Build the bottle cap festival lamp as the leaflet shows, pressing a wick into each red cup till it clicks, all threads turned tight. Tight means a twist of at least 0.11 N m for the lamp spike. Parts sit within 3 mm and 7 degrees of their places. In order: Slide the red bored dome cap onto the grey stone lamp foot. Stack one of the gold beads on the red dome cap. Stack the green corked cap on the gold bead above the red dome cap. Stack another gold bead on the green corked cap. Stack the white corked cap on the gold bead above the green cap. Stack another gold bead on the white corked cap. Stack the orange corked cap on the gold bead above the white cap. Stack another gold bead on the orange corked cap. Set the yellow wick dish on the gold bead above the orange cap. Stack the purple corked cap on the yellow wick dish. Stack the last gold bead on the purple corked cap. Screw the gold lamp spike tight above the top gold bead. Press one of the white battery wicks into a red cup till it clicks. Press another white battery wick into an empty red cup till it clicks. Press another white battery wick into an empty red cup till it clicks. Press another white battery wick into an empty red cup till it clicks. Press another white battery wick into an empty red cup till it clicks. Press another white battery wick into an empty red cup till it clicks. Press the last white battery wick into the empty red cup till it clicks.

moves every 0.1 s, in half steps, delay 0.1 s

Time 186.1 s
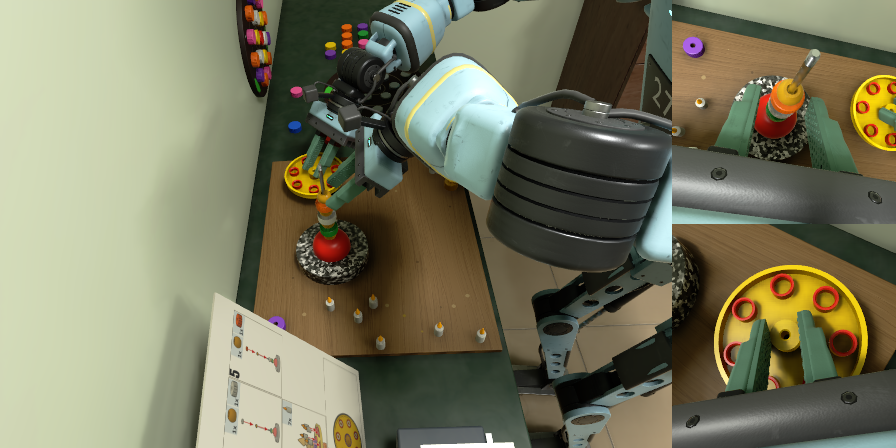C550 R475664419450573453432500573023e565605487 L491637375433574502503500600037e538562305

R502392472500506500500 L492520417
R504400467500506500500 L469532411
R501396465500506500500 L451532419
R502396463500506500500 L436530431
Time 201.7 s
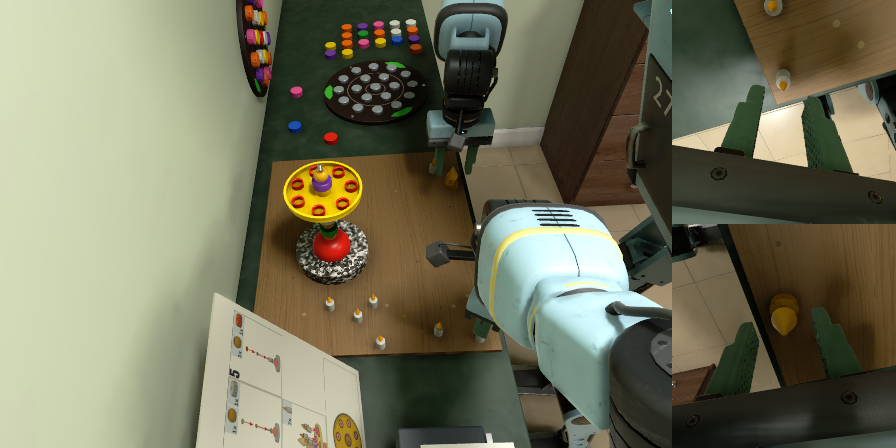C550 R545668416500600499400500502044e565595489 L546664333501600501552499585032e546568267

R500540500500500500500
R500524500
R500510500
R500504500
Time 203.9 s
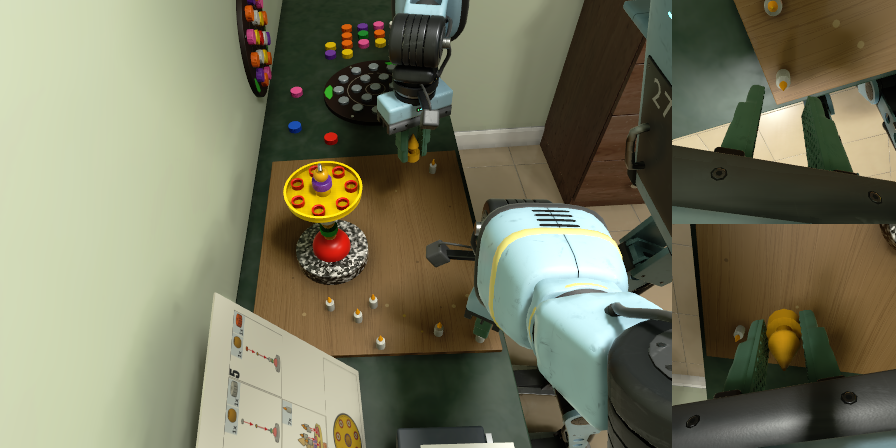C550 R522644405501600500408501460026e553584477 L545664333501600501552499585032e546569267

R418432461499464501500
R418434461499464501500
R418434461500464500500
R419434460501464501500
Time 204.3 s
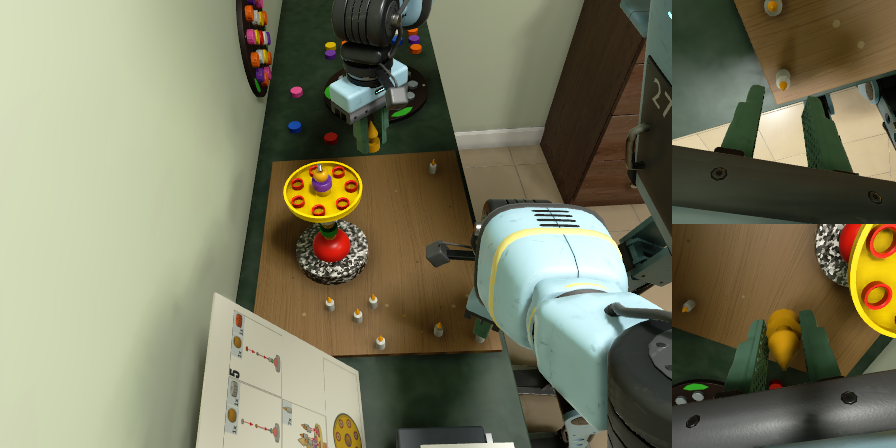C550 R504629397501600499422500437026e545578464 L546664334501600501552499585032e546569267

R423438453500464503500
R431446447500466503500
R453466448501472501500
R473484456500478500500
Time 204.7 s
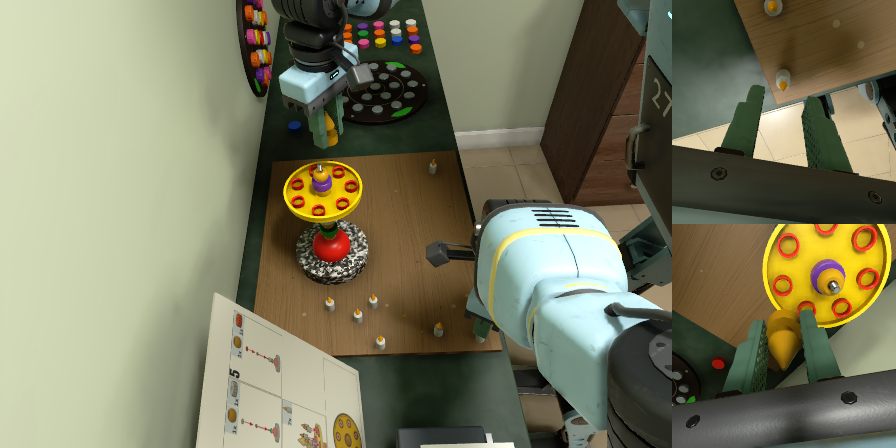C550 R488617386500600500441500419026e540571446 L545664333501600501552499585032e546569267

R488494475500486500500
hold
hold
hold
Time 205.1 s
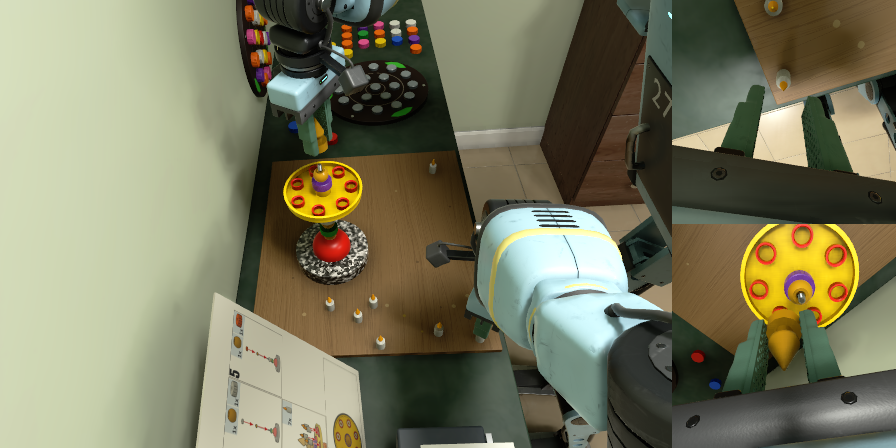C550 R486615382501600500448500415026e539570437 L545664333501600501552499585032e546569267

R498504484500500503500 L499520499
R498508470 L499540499499498499500
R500510472 L499546499e493540507
R498510484 L499542499499500501500e499548499
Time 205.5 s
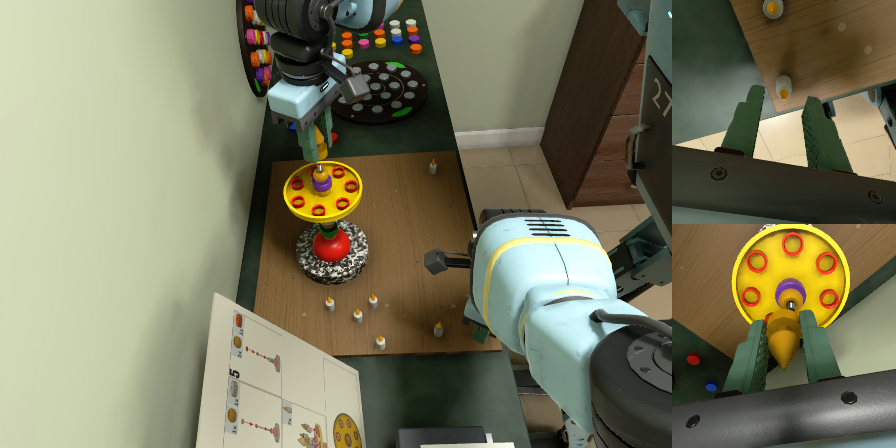C550 R486617378500600500448500415026e539570434 L545669333502600500552499586032e545572268

R499510496 L500530500e500538497
R501514499 L501518501
R501514499 L500508500
R500512500 L500504500
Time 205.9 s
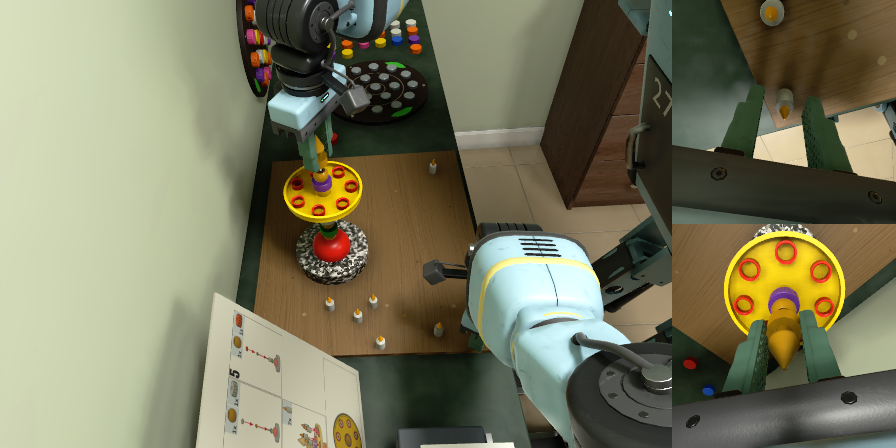C550 R486619377499600500448500415026e539571433 L545675334501600500552499585032e544579268

R500512500
R500512500 L500500500500500500468
R499506501
R499502501
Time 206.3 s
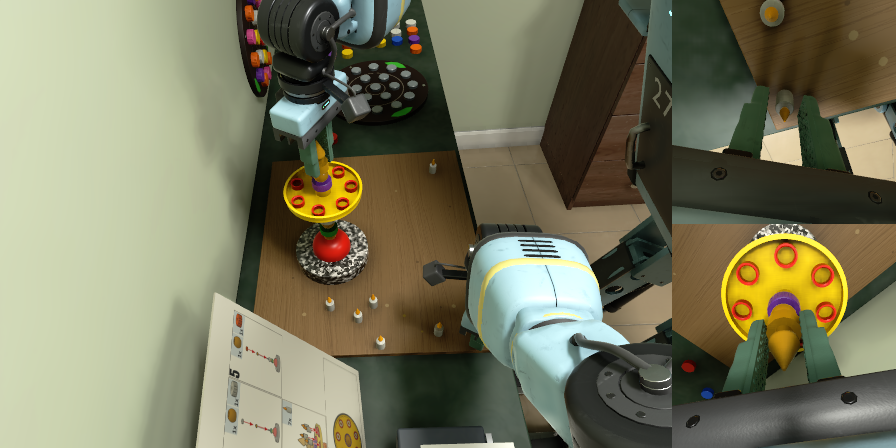C550 R486621376499600500448500414026e539573433 L545675333501600500552499586018e544579268

hold
hold
hold
R499504501499548501500
R499504501499594501500
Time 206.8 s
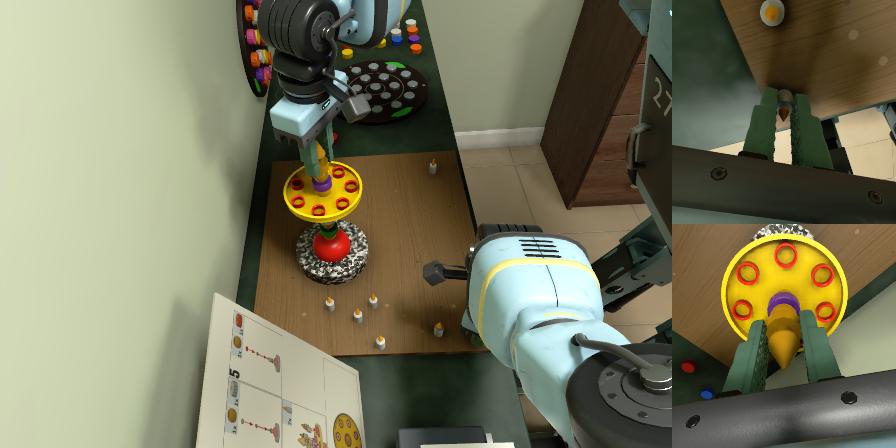C550 R486621376499600500445500416026e539573433 L545675333501600500552499586013e544579268

R499504501499612501500
R499502501500614500500e501492501
R499502501500616500500
R500502503499616501500
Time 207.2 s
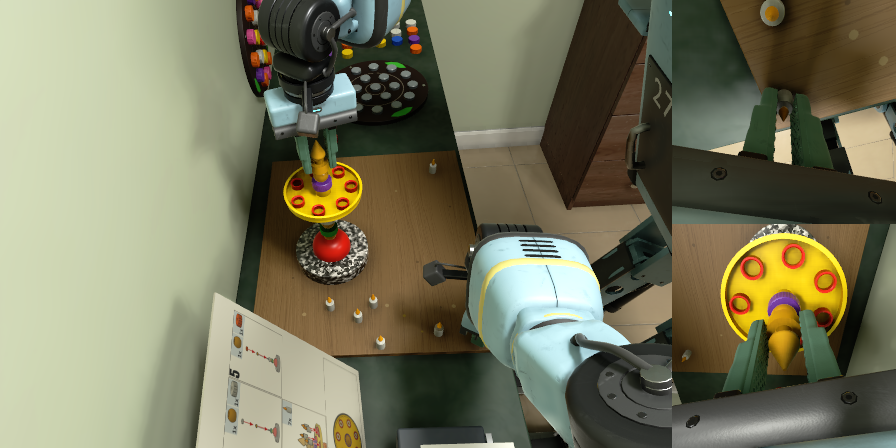C550 R486621376499600500401499483026e539572433 L545675333501600500552499586013e544579268

R500502503499614501500
R500502503500614500500
R501502501500614500500
R501502501500614500500
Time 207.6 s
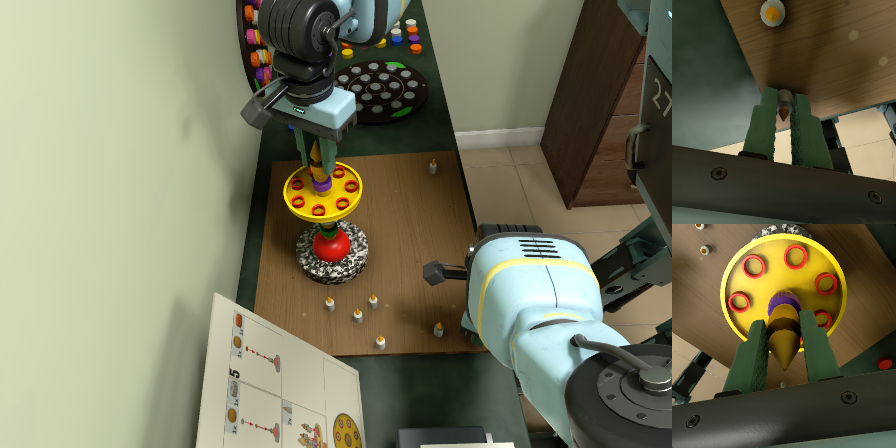C550 R486621376499600500421499562026e539571433 L545675333501600500552499586013e544579268

R501502501500614500500
R501502501500614500500
R501502501500614500500
R501502501500614500500
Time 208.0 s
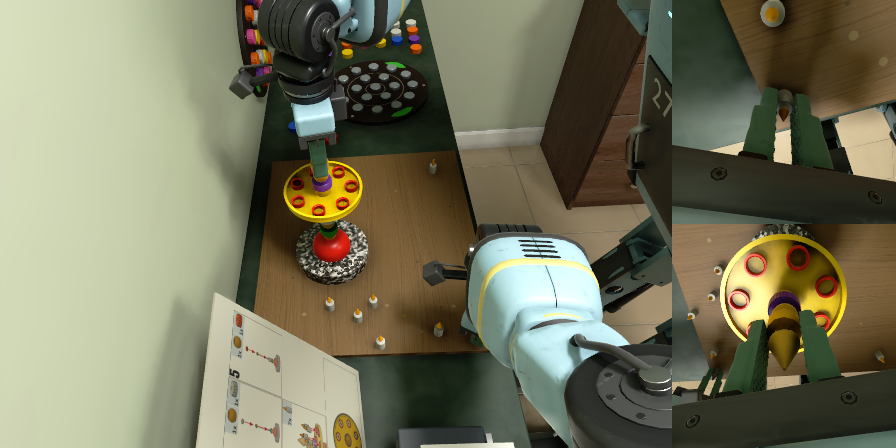C550 R486621376499600500494500600026e539571433 L545675333501600500552499586013e544579268

R500502500500614500500
R500502500500614500500
R500502500499614501500
R500502500499614501500e501490501
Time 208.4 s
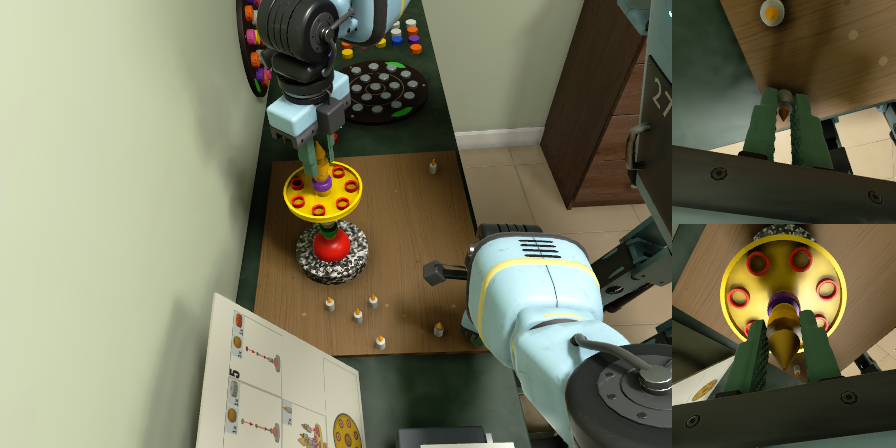C550 R486621377500600501570500571026e539570432 L545675333501600500552499586013e544579268

R500502500500614500500
R500502500500614500500
R500502500499614501500
R500502500499606501500
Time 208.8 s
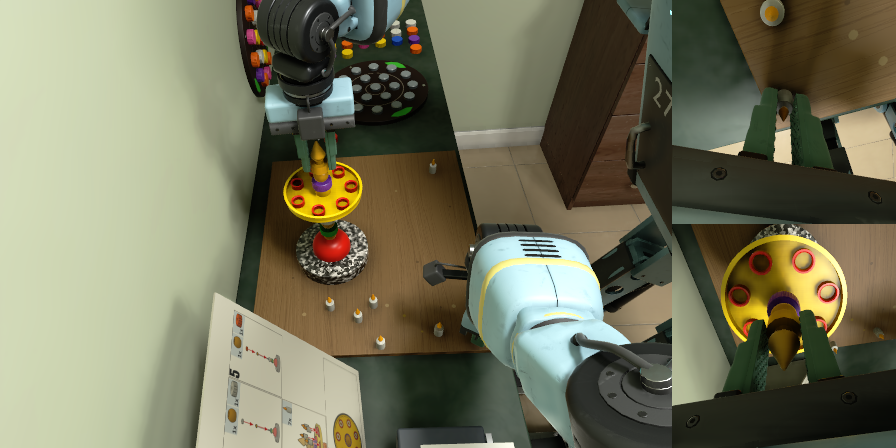C550 R486621377500600500600500495026e539568432 L545675333501600500552499586013e544579268

R499502499500566500500
R499502499500524500500
hold
hold
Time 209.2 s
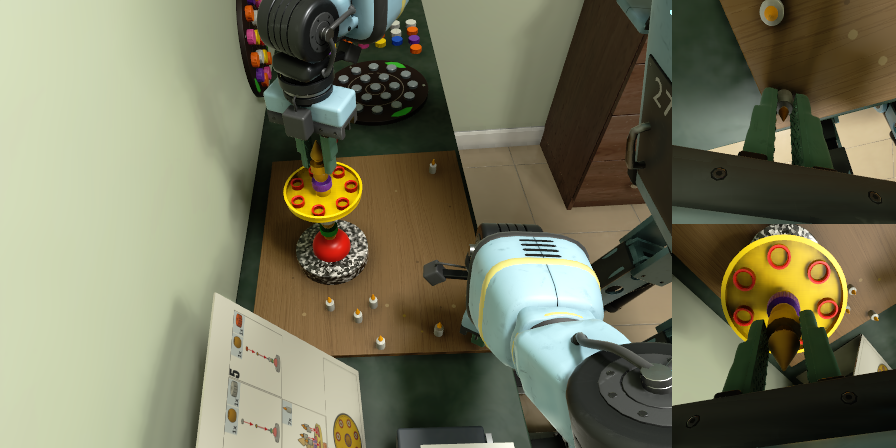C550 R486622377500600500590500456026e539568432 L545675333501600500552499586013e544579268

R500502500500452500510
R500502500500404500507
R499502499500384500500
R499500499500384500500
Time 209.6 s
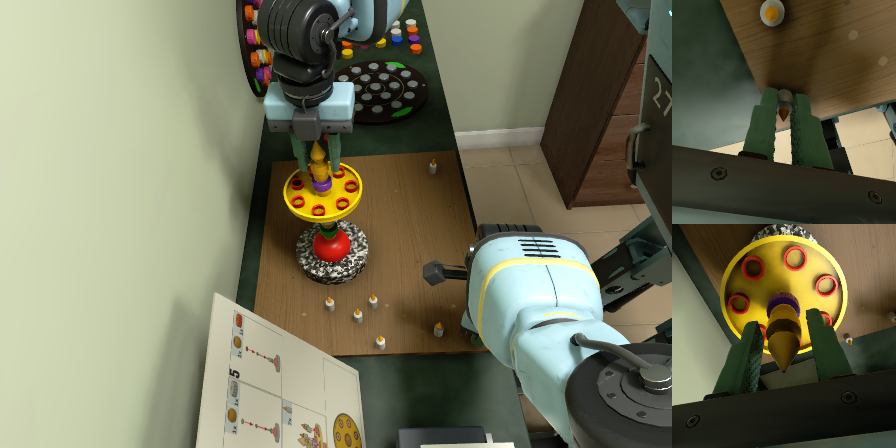C550 R486622377500600500600500510033e539569432 L545675333501600500552499586013e544579268

R500500500500384500500
R503500500499384499500
R501500501499384499500
R500500500500386500500
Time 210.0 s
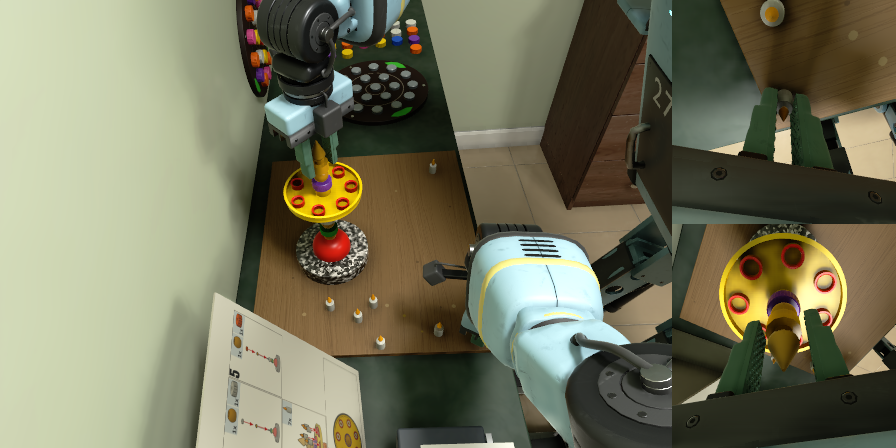C550 R486622376500600500566500575033e539570433 L545675333501600500552499586013e544579268

R500500500500386500500
R500500500500384500500
R500500500500384500500
R500500500500382500500
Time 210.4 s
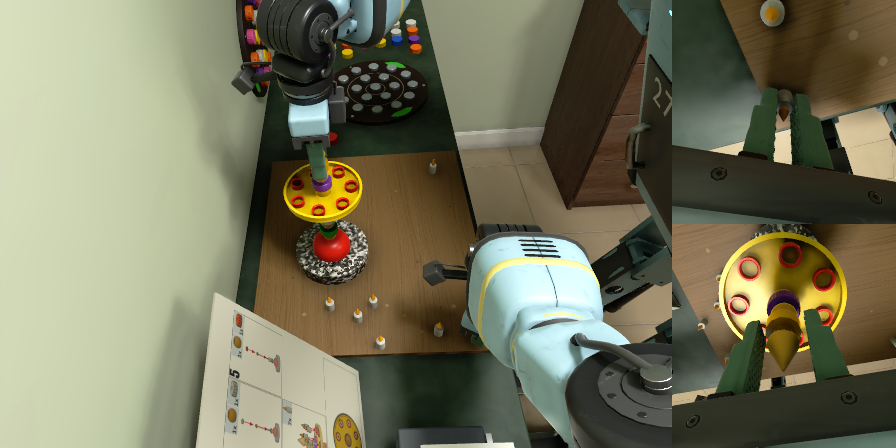C550 R486622377500600500487500599033e539571433 L545675333501600500552499586013e544579268

R500502500500380500500
R500500500500378500500
R500500500500378500500
R500500500500380500500
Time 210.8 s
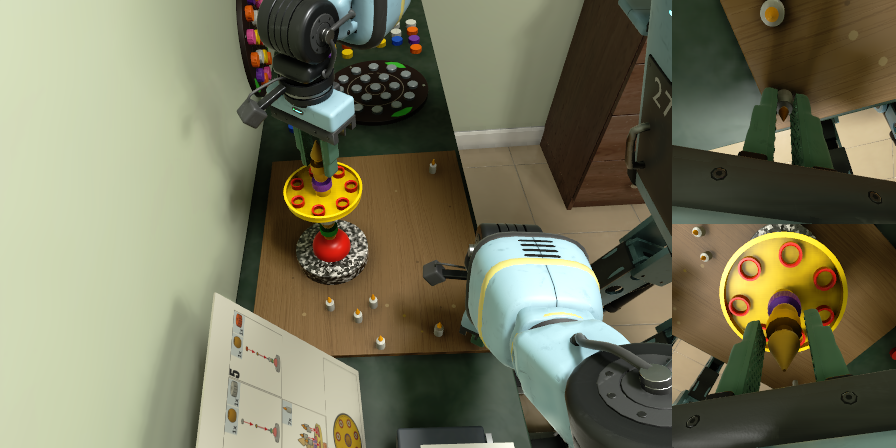C550 R486622377500600500415500553033e539572433 L545675333501600500552499586013e544579268

R500502500500380500500
R499500501500380500500
R499500501501378499500
R500500500501380499500
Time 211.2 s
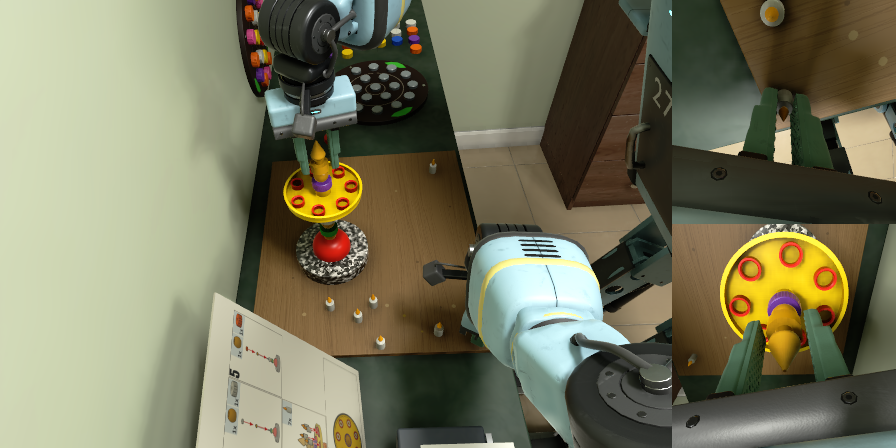C550 R486622377499600500406500467033e539573433 L545675333501600500552499586013e544579268

R501500499499380499500
R500500500499382499500
R500500500500384500500
R500500500500386500500
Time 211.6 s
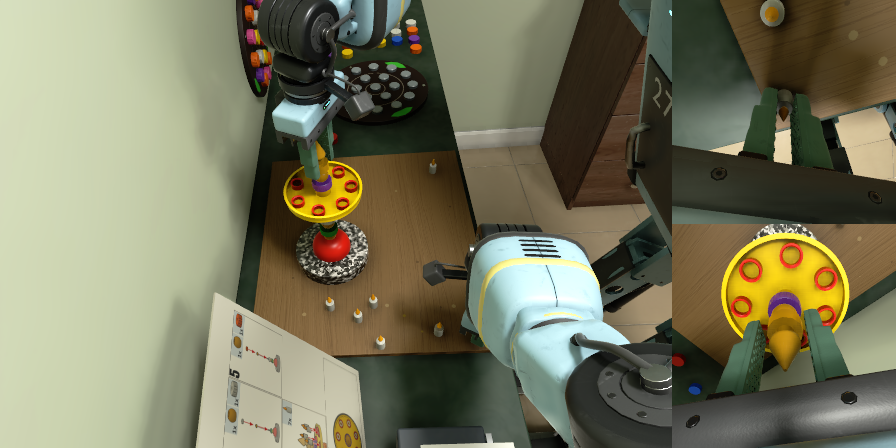C550 R486622377500600500465500406033e539573433 L545675333501600500552499586013e544579268

R500500500500384500500
R500500500500384500500
R500500500500400500467
R500500500500442500500
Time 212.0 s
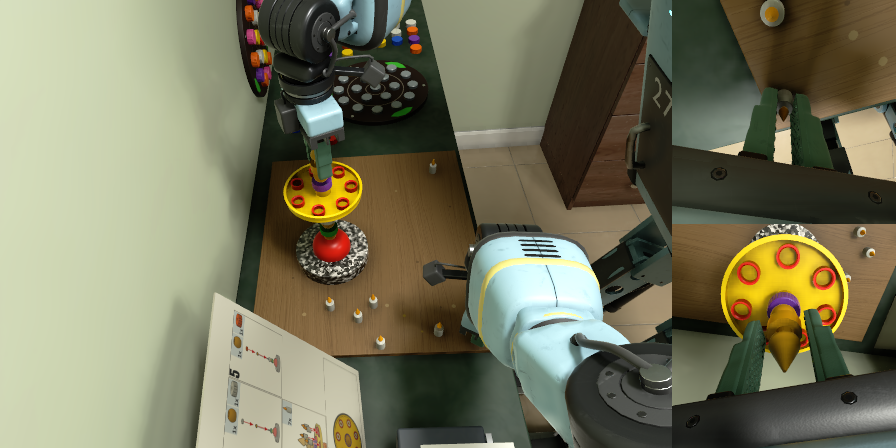C550 R486622377499600500554500416032e538574433 L545675333501600500552499586013e544579268

R500500500500480500500
hold
R500500500500514500500
R500500500500558500500
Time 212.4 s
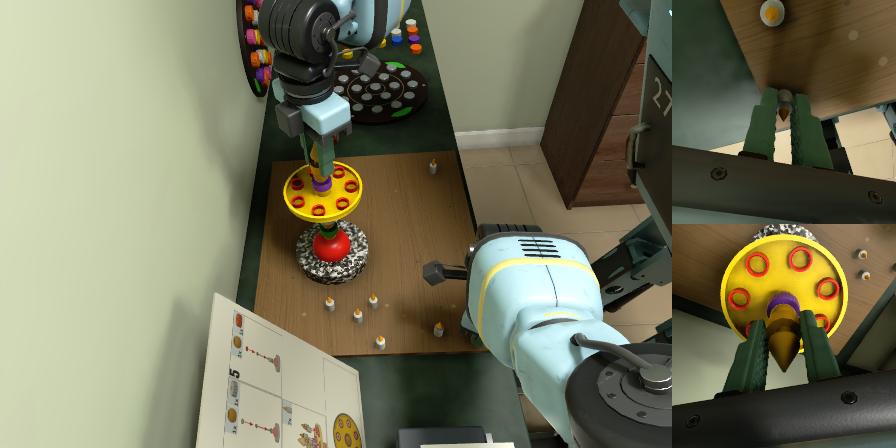C550 R486622377499600500560500420026e538574433 L545675333501600500552499586013e544579268

R500502500500596500500
R500500500500612500500
R499500501500614500500e500492497
R499500501500614500500
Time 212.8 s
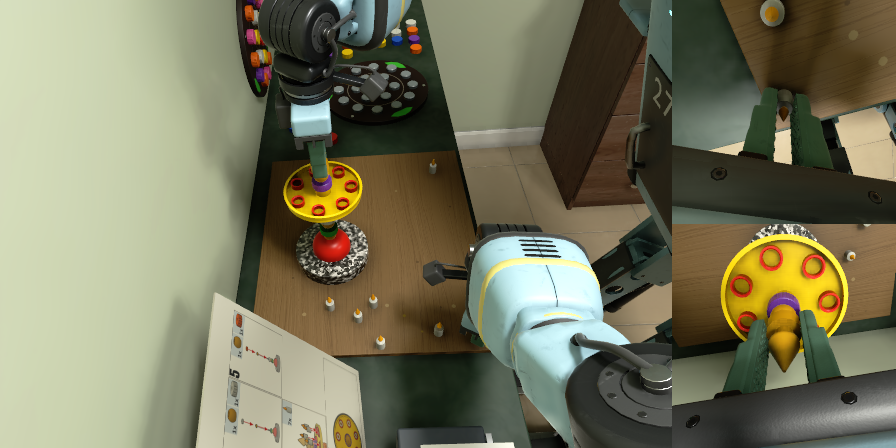C550 R486622376499600500485500401026e539573433 L545675333501600500552499586013e544579268

R499500501500616500500
R499500501500618500500
R499500501500620500500
R500502503500622500500
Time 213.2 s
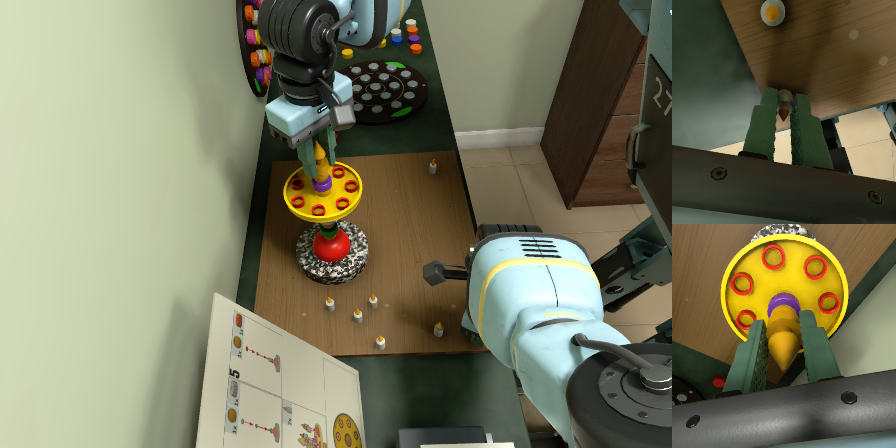C550 R486622376500600500421500438026e539573433 L545675333501600500552499586013e544579268

R500502503500622500500
R500500503500620500500
R500500503500622500500
R501502501500622500500
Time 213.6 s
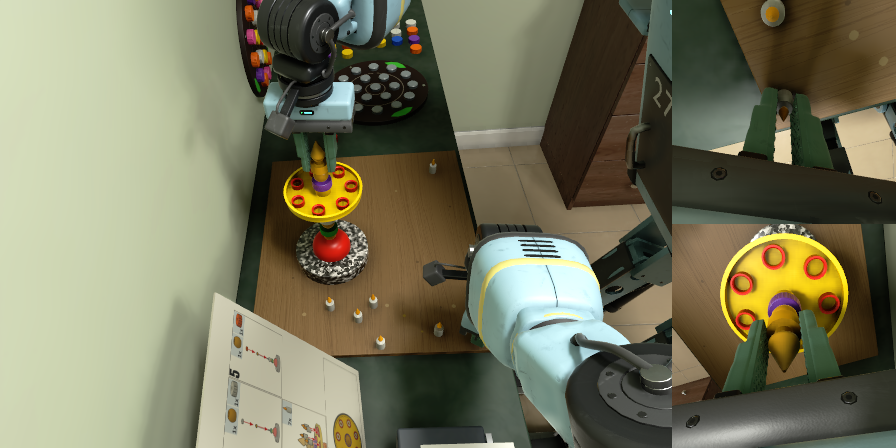C550 R486622376500600500403500523026e539572433 L545675333501600500552499586013e544579268

R501502501501620499500
R501502501501620499500
R501500501500622500500e500490500
R501500501500620500500
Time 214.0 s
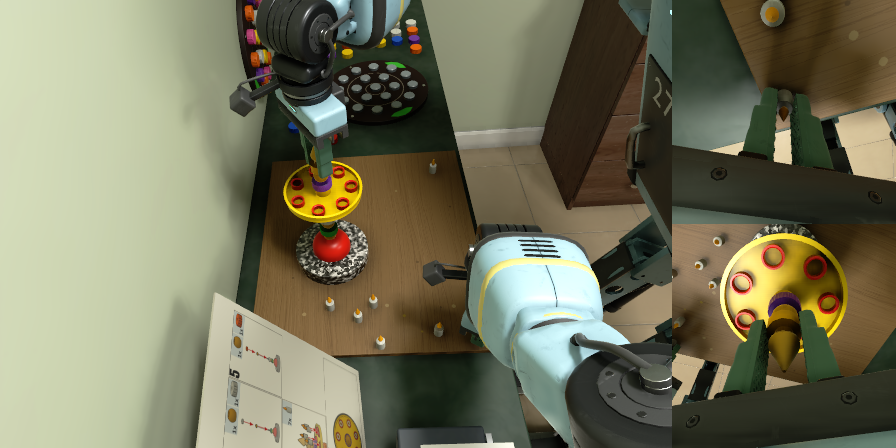C550 R486622376500600500457500590026e539572432 L545675333501600500552499586013e544579268

R501500501500616500500
R501500501501614499500
R501500501501614499500
R501500501500616500500
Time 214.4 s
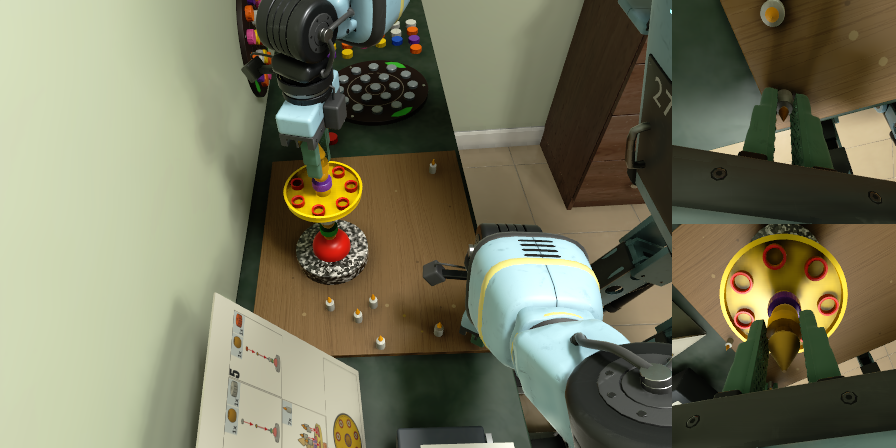C550 R486622377500600500540500592026e539570433 L545675333501600500552499586013e544579268

R501500501500616500500
R500500500501616499500
R500500500501616499500
R500500500501614501500
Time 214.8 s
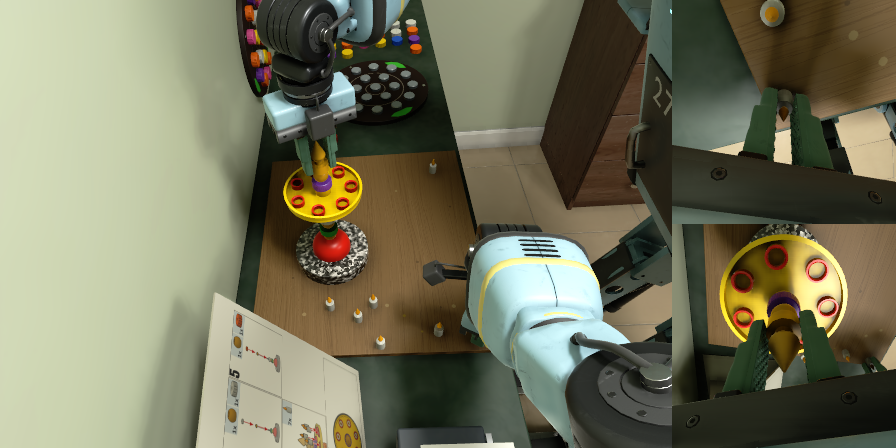C550 R486622377500600500595500530026e539570433 L545675333501600500552499586013e544579268

R500500500500616500500
R500500500500594500500
R500500500500550500500
hold
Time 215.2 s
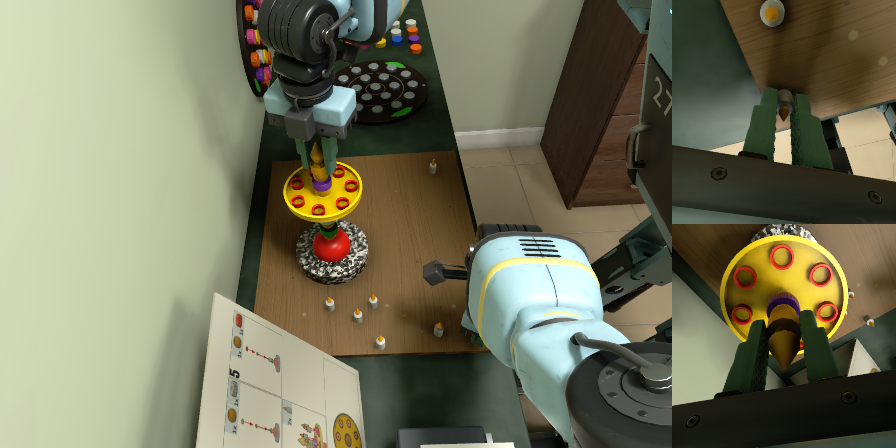C550 R486622377500600500590500457026e539569433 L545675333501600500552499586013e544579268

hold
R500500500500450500510
R500500500500400500507
R500500500500380500500
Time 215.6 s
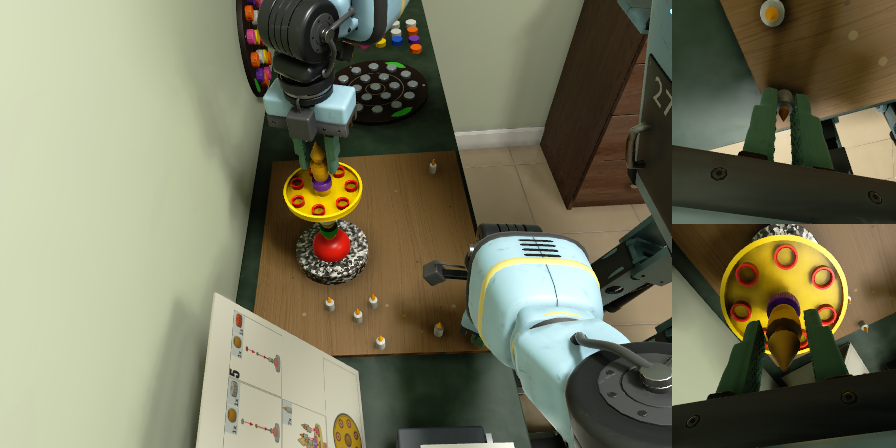C550 R486622377500600500598500480036e539569433 L545675333501600500552499586013e544579268

R500500500500380500500
R500500500500382500500
R500500500500382500500
R500500500500382500500
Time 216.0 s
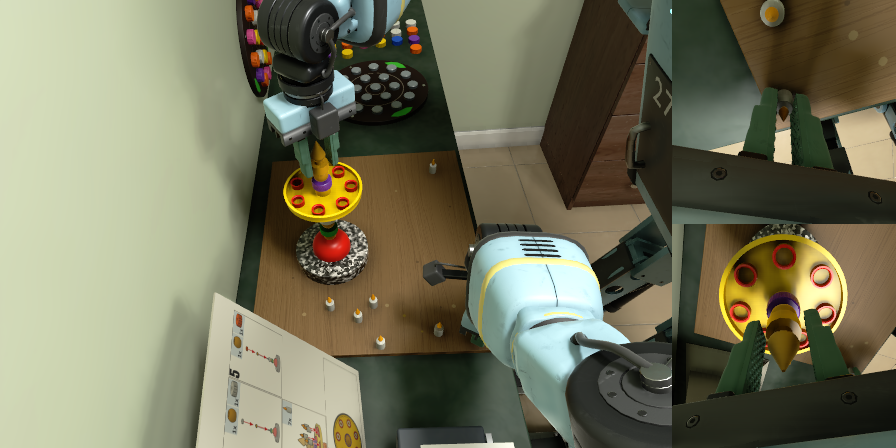C550 R486622377500600500578500563033e539570433 L545675333501600500552499586013e544579268

R500500500500382500500
R500502500500382500500
R500502500500382500500
R500500500500384500500
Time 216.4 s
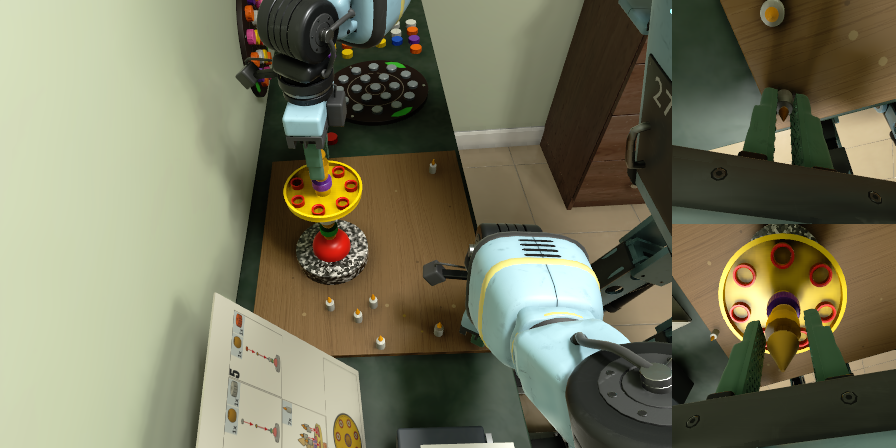C550 R486622377500600500502500600033e539571433 L545675333501600500552499586013e544579268

R500500500500386500500
R500500500500386500500
R500500500500384500500
R500500500500384500500
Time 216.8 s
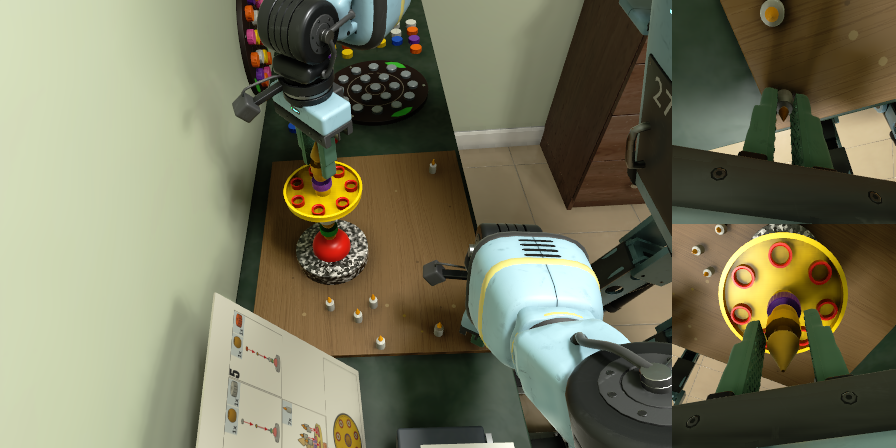C550 R486622377500600500426500568033e539572433 L545675333501600500552499586013e544579268

R500500500500384500500
R500500500500384500500
R500500500500386500500
R500500500500386500500
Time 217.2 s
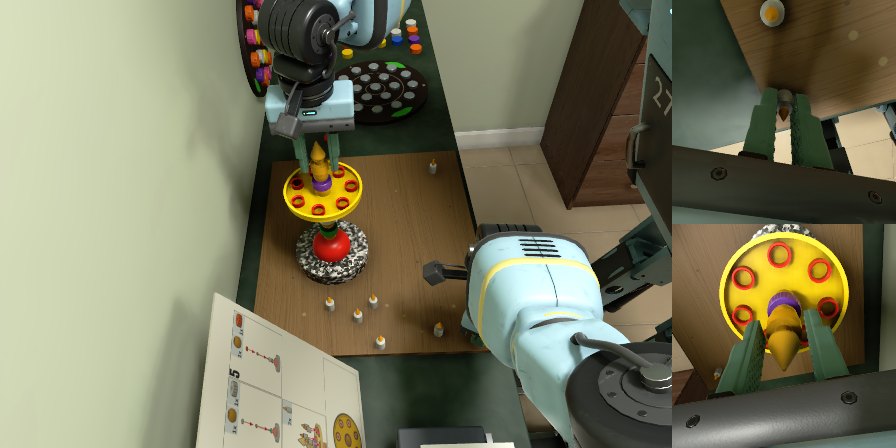C550 R486622377499600500402500478033e539573433 L545675333501600500552499586013e544579268

R500500500500386500500
R500500500500384500500
R500500500501384499500
R500500500501386499500
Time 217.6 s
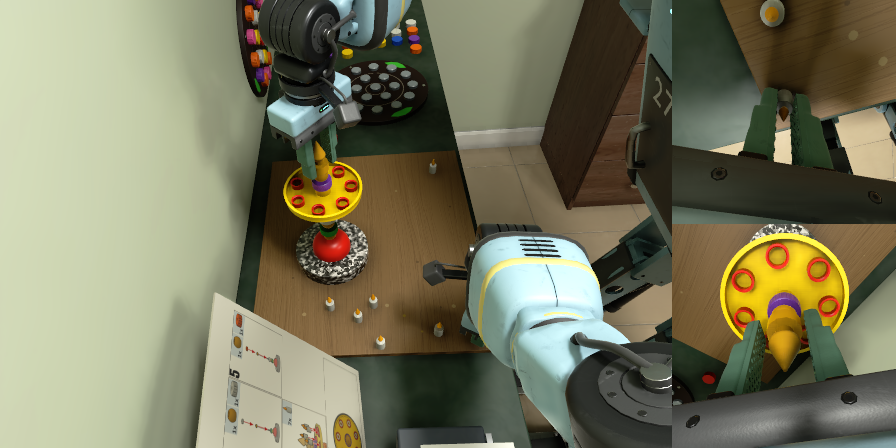C550 R486622377499600500443500418033e539573433 L545675333501600500552499586013e544579268

R500500500500384500500
R500500500500384500500
R500500500500384500500
R500500500500392500467
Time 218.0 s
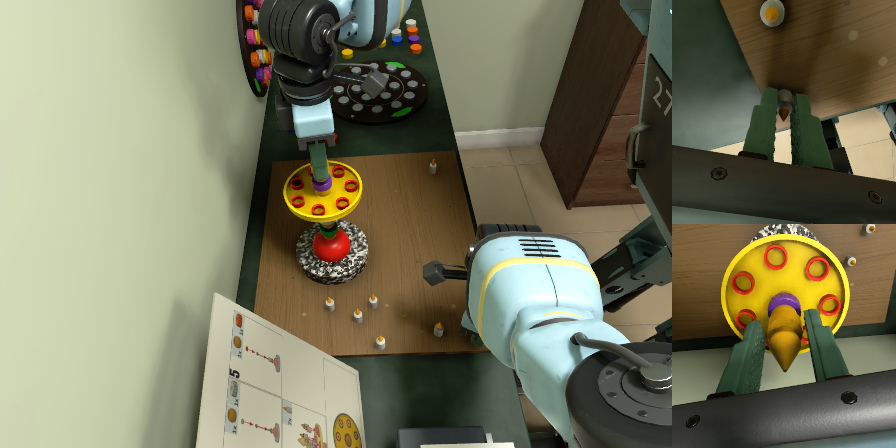C550 R486622377499600500534500406033e539574433 L545675333501600500552499586013e544579268

R500500500500432500500
hold
R500500500500496500500
R500500500500508500500
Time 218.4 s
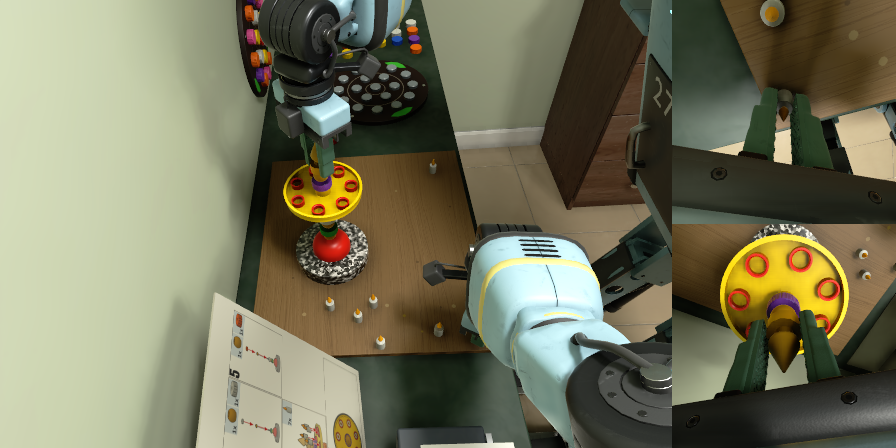C550 R486622377499600500561500420026e539574433 L545675333501600500552499586013e544579268

R500500500500548500500
R500500500500590500500
R500500500500610500500
R500500500500614500500
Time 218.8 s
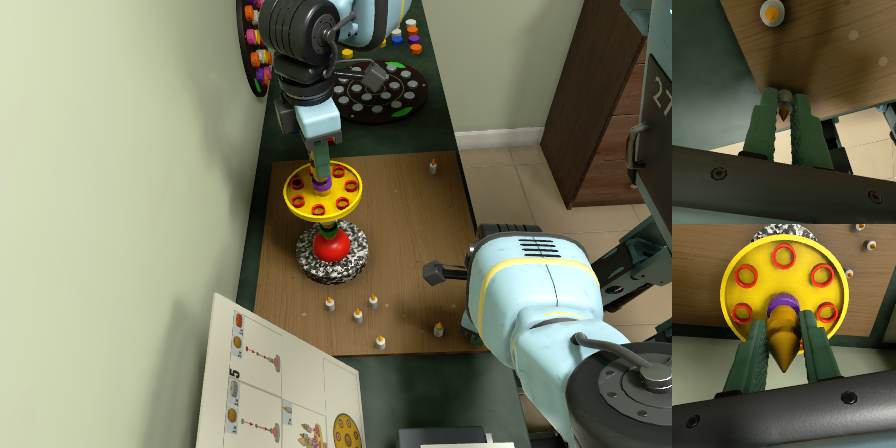C550 R486622376499600500521500402026e539574433 L545675333501600500552499586013e544579268

R500500500500616500500e500492500
R500500500500616500500
R499500501500616500500
R499500501500616500500
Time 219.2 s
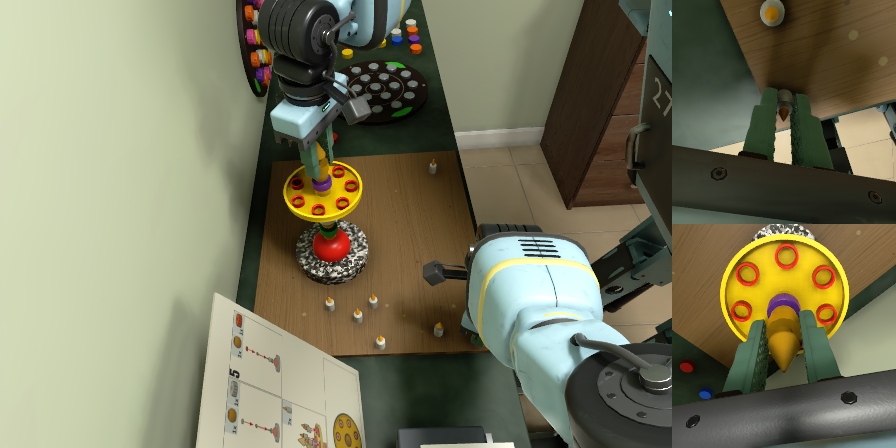C550 R486622376500600500440500420026e539573433 L545675333501600500552499586013e544579268

R499500501500614500500
R501500501500614500500
R501500501500616500500
R501500501500616500500
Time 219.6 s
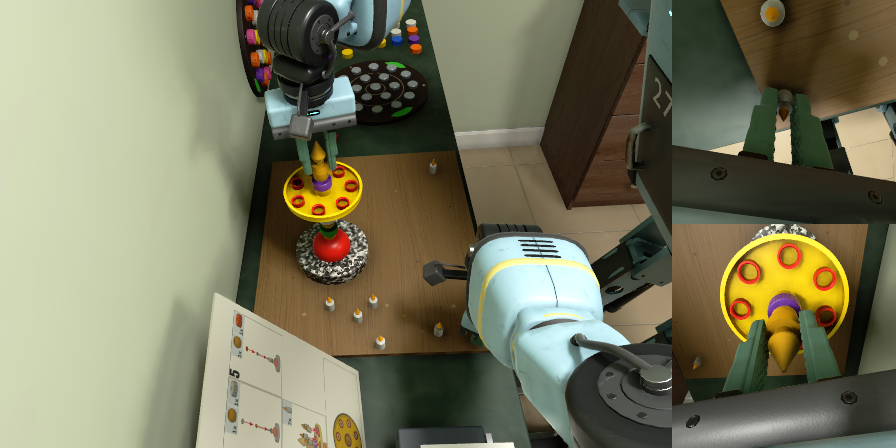C550 R486622376500600500400500503026e539572433 L545675333501600500552499586013e544579268

R500500500500616500500
R501500501500616500500
R501500501500614500500
R501500501500614500500
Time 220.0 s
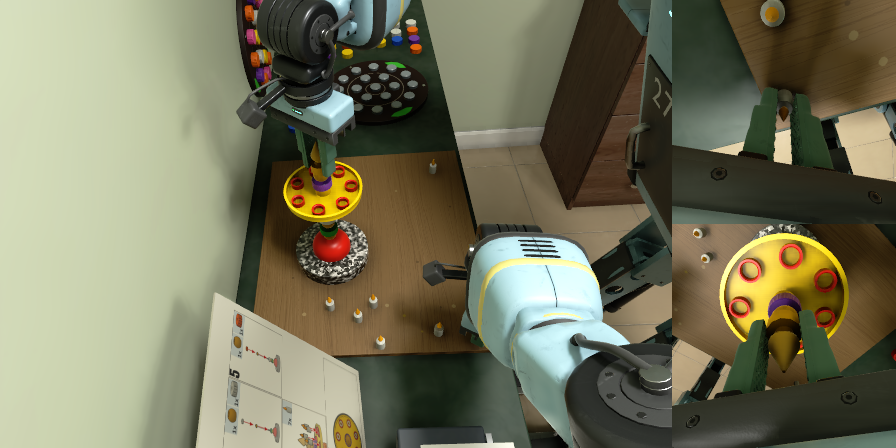C550 R486622376500600500428500570026e539572433 L545675333501600500552499586013e544579268

R500500500500616500500e500490500
R501500501500616500500
R501500501500614500500
R501500501500616500500
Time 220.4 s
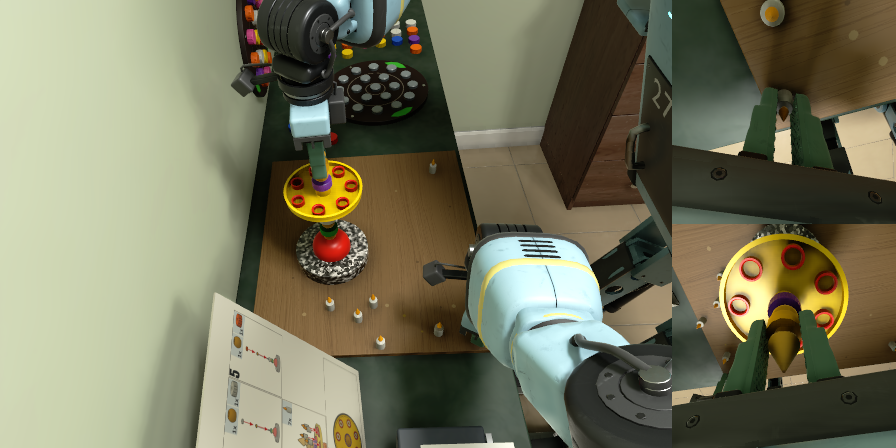C550 R486622377500600499505501600026e539571433 L545675333501600500552499586013e544579268

R500500500500616500500
R500500500500616500500
R500500500500616500500
R500500500500616500500
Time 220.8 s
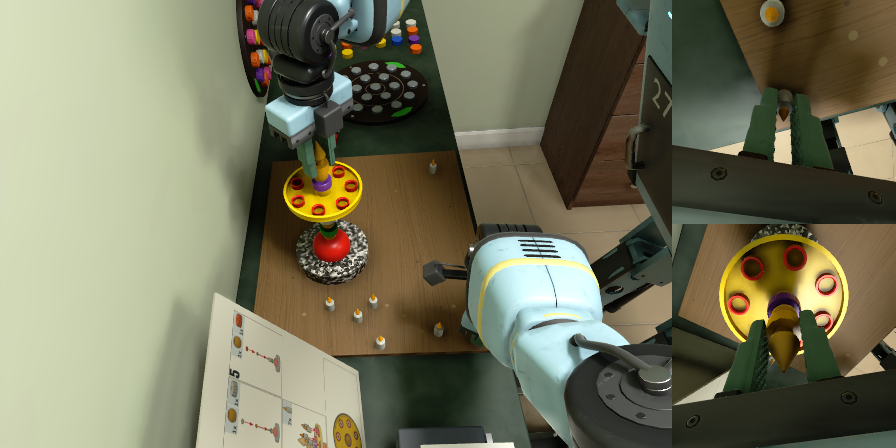C550 R486622377500600499579501562026e539570433 L545675333501600500552499586013e544579268

R500500500500618500500
R500500500500620500500
R500500500500616500500
R500500500500578500500
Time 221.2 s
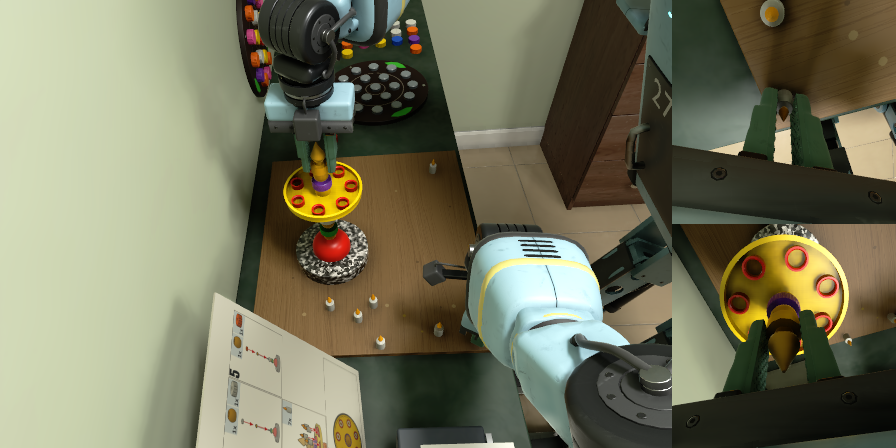C550 R486622377499600500598500479026e539569433 L545675333501600500552499586013e544579268

R500500500500530500500
hold
hold
R500500500500450500510
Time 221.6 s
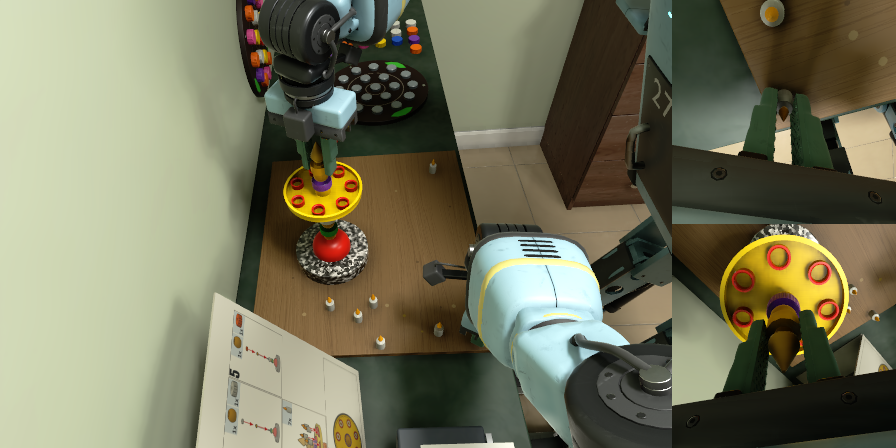C550 R486622377499600500590500457026e539569433 L545675333501600500552499586013e544579268

R500500500501400499507
R500500500501380499500
R500500500500378500500
R500500500500378500500
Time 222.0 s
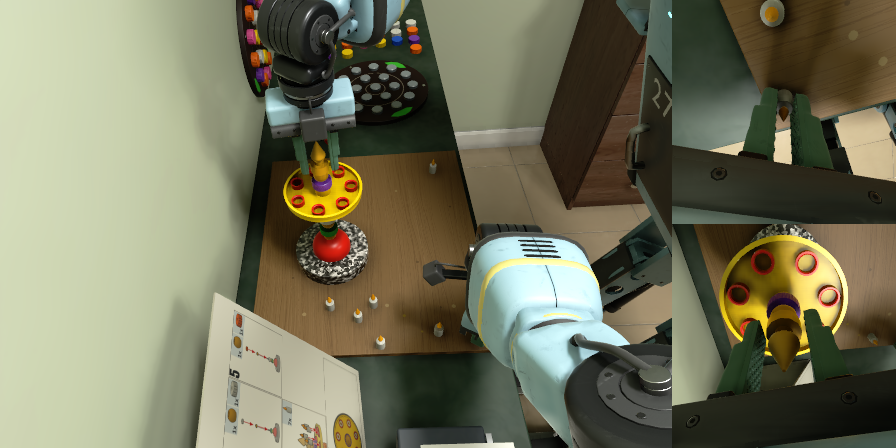C550 R486622377500600500597500524033e539570433 L545675333501600500552499586013e544579268

R500500500500380500500
R500500500500380500500
R500500500500378500500
R500500500500380500500
